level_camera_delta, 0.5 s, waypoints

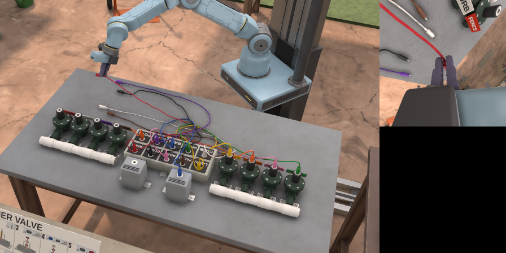R -320 1110 1452, -32 87 -37, -68 -49 -55, 6. Base. Camera 1268, 2 69 72, 100 -3 0

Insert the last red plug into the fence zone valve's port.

R485465470464523497494 B500500500
